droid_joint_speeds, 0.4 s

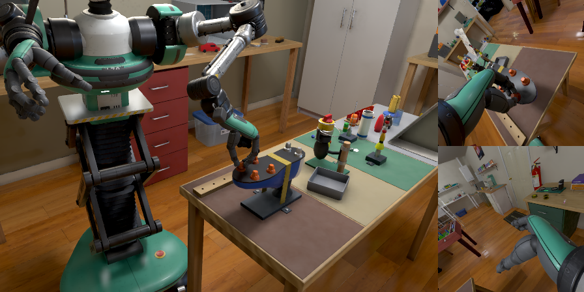R joints 61 64 -35 133 -141 78 -60, 527 -188 409, 63 57 -53, 70 -72 6, 96, tips 15 -12 123, 21 106 124, 4 106 125, -13 107 122, -28 104 102. L joints 117 33 -122 99 78 -93 134, 519 207 170, -1 0 -100, -33 -94 1, 7, tips 16 -35 124, 23 -57 124, 6 -57 125, -10 -40 64, -21 -39 57. Torso joints 267. Base. Camera 1136 -254 614, -75 47 -46, 51 86 5

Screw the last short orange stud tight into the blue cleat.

[-0.01, 0.01, 0.00, 0.00, 0.00, -0.01, 0.00, 0.00, 0.000, 0.000, 0.000, 0.000, 0.000, 0.000, 0.000, 0.000, 0.000, 0.000, 0.000, 0.000, 0.000, 0.000, 0.000, 0.15, 0.73, -0.13, 0.63, -0.74, 1.04, -1.62, 1.00, -0.001, -0.002, -0.001, -0.001, 0.002, 0.000, 0.000, 0.000, 0.000, 0.000, 0.000, -0.010, 0.001, -0.002, -0.006, 0.001, 0.000, 0.000, 0.000]
